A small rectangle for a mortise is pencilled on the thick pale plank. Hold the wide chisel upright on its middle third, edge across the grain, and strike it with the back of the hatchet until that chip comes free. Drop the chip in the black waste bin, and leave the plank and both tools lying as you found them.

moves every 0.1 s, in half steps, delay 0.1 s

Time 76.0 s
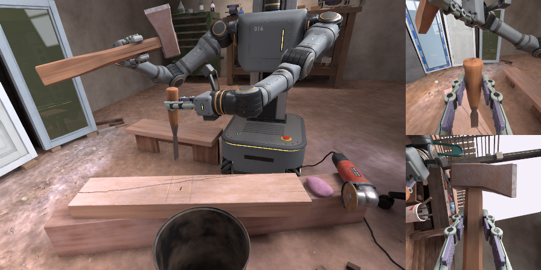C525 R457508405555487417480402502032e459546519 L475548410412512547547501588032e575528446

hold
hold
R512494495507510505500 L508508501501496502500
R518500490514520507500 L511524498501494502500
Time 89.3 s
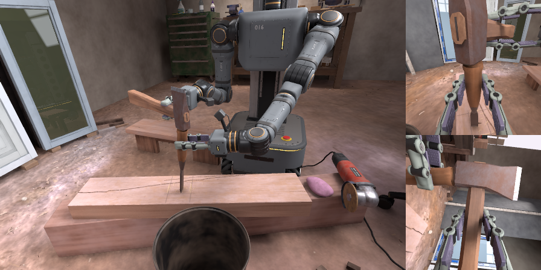C525 R467549419452503412499400497034e517578541 L478578405403509523523498597031e580543451

R521234509443492465500
R521284503454496471500
R518324500463496479500
R516364500471498485500
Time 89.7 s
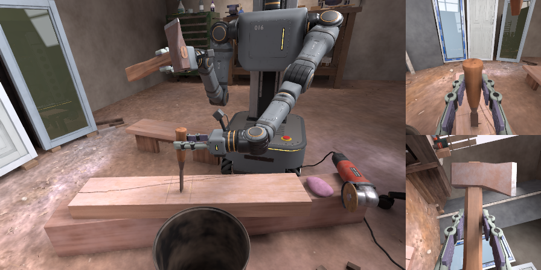C525 R470511420454487412480405525032e514577523 L478578405403509523523498597031e580543451

R504474502494500500500
R489640502527502519500
R476796500564506540500
R475896493595508558500
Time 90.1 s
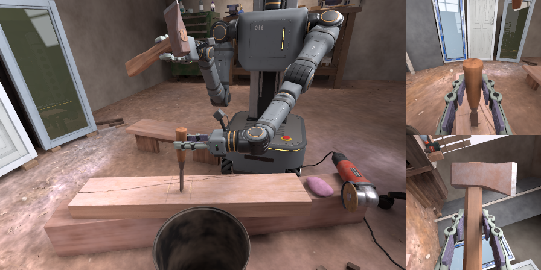C525 R468523420454492412487402516032e513578531 L478578405403509523523498597031e580543451

R486810496579506548500
R502560506514500507500
R510372515465494475500
R507352515464494471500
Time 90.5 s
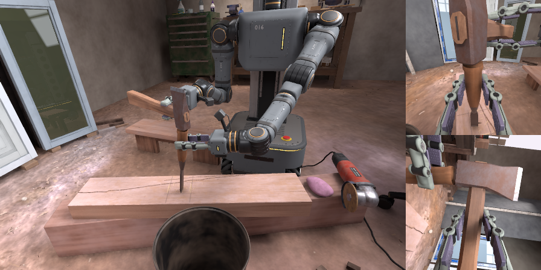C525 R467551419452504412500400495034e517578542 L478578405403509523523498597031e580543451

R508384509471496482500
hold
hold
R501488502497500500500
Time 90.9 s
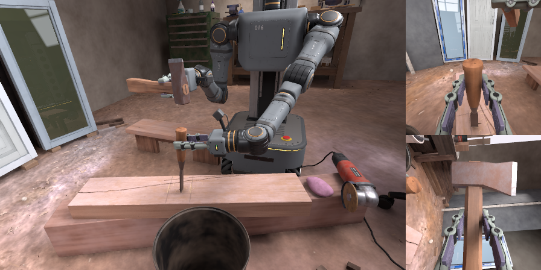C525 R468538420454498411492400506032e513578540 L478578405403509523523498597031e580542451

hold
hold
R503494500497500500500 L503492503
L505488503501502502500
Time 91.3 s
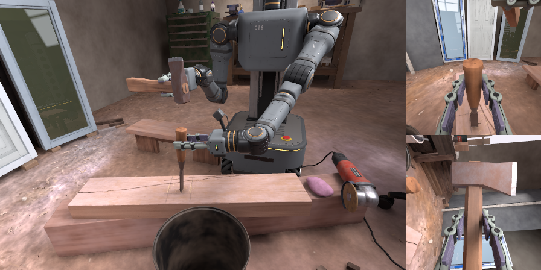C525 R467537421454498411492400506032e512578540 L478578405403509523523498597031e580543451

L505486509500504500500
L503486513498506501500
R503492503 L503492513
R503492503497500500500 L502498509500502503500
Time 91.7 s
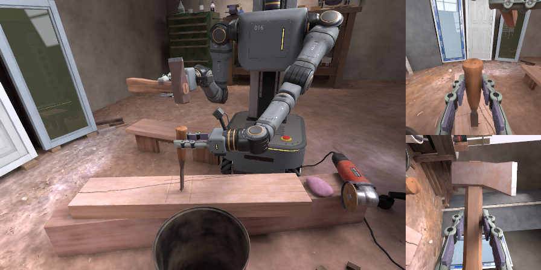C525 R468537420454498411492401506032e513578539 L478577406404509525525498597031e580544452

L502502506
L503504503500498500500
L503502503500498500500
hold
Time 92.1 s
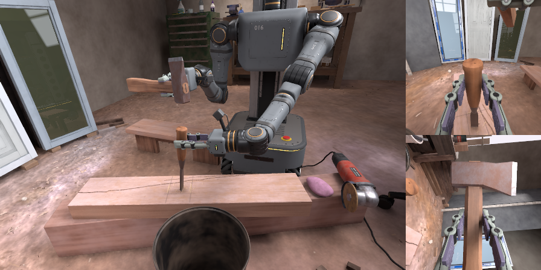C525 R468537421454498411492401507032e513578540 L478578406404509525525498597031e580544452

hold
R507458499490498495500
R511414498482496492500
R520352496468494485500
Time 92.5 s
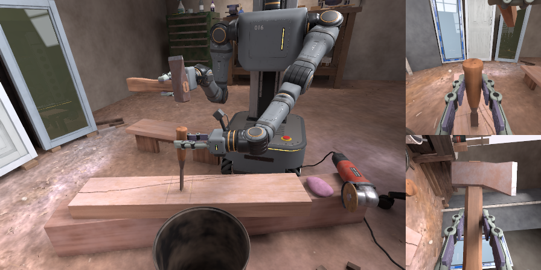C525 R468535420454497411491401508032e513578539 L478578406403509525525498597031e580544452

R526316496462492480500
R526316496462492480500
R521368500473494487500
R501532502505498509500
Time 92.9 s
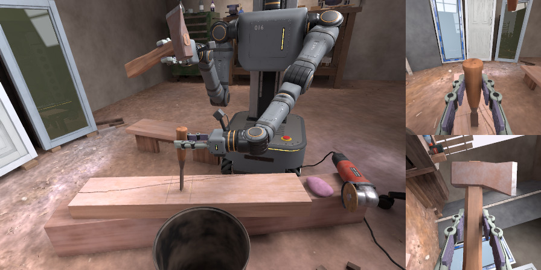C525 R472506420456484411480406527032e514577520 L478578406403508525525498597031e580544452

R481708506540502531500
R460852509578506554500
R455886515596508562500
R479690513550504530500
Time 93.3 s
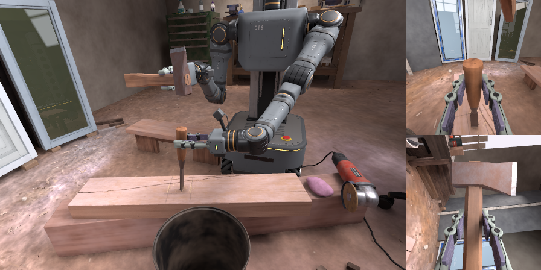C525 R467549420456503410503400495032e511577544 L478578406403509525525498597031e580544452

R514432507483498486500
R530292501453494461500 L500498503
R533230498442494460500
R528254499449494465500
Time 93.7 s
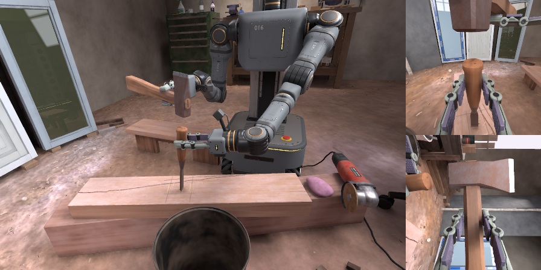C525 R468538420456497410496400505033e511577543 L478578406404509525525498597031e580544452

R523300499458496473500
R519340497467496481500
R516392500477498488500
R498540501507500508500
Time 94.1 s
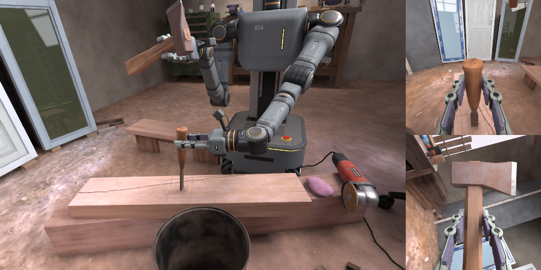C525 R472505420457484411480406527032e515576519 L478578406403509525525498597031e580544452

R480704504541504528500
R461848507579506551500
R454896514598508564500
R478714514554504535500
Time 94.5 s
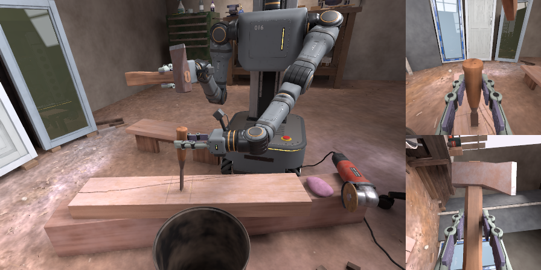C525 R467547420456503411502400495032e511577543 L478578406403509525525498597031e580544452

R509456508485498489500
R527304503457494460500
R531234497443494459500
R530250501449494465500
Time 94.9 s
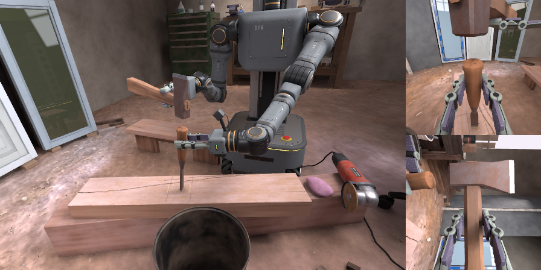C525 R469533420456495410493401509033e511578539 L478578406404509525525498597031e580544452

R523294499458496473500
R520336499466496479500
R516382500474496485500
R500524500504500505500
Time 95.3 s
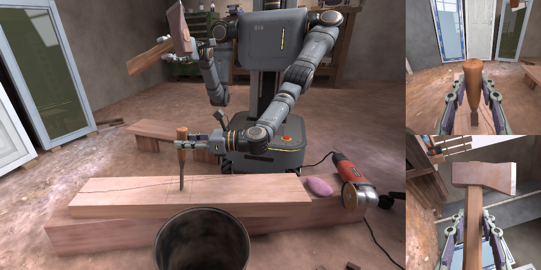C525 R472507420456485411480405526032e513577523 L478578406404509525525498597031e580544452

R483688504536504527500
R463836506575506549500 L501498504
R454900514598508564500
R473738515561504540500
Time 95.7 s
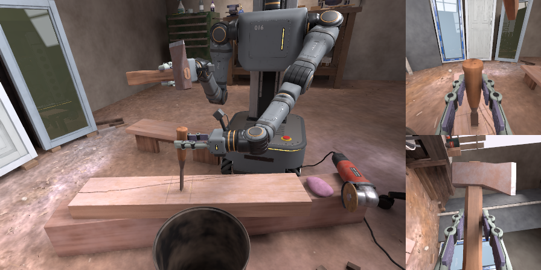C525 R467546420456502410501400497032e511577542 L478578406403509525525498597031e580544452

R507480508493498495500
R527312503457494463500
R531238497445494458500
R531244499447494464500
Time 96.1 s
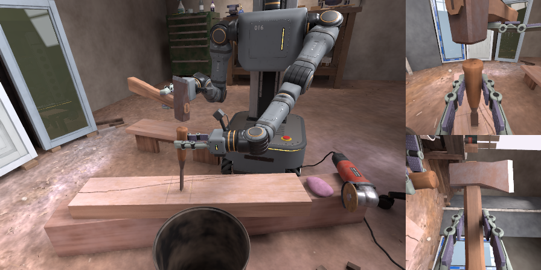C525 R469534420456496410494400508033e511578539 L478578406404509525525498597031e580544452

R524290500457496471500 L503498503
R520332499465496481500
R516374500473498487500
R500508500500500503500
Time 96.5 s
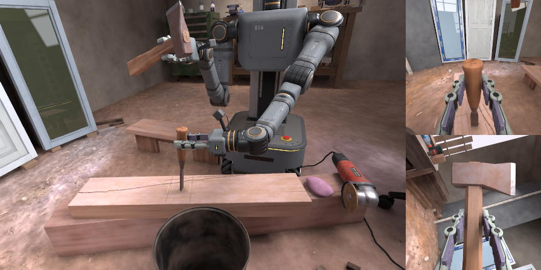C525 R472506420457484411480406527032e515576519 L478578406403509525525498597031e580544452

R483674504532502522500
R464824507572506546500
R452902512598508564500
R472760514568506544500
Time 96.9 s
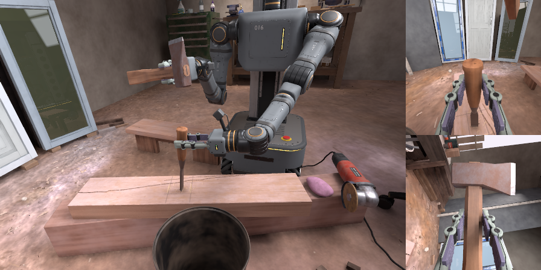C525 R467544420456502410500400498032e511577542 L478578406403509525525498597031e580544452

R504504507499500498500 L503498503
R527324503459494464500
R531244497445492458500
R531240499446492465500
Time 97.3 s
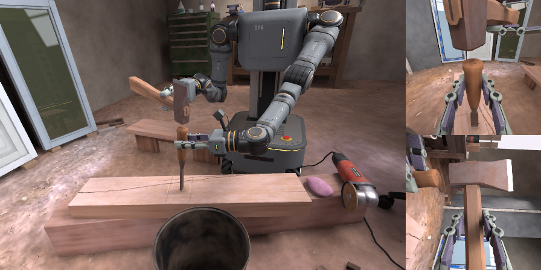C525 R469536420456497410495400506033e511578540 L478578406404509525525498597031e580543452

R526284499457494471500
R520328499465496478500
R517366498473498484500
R503492500496500501500
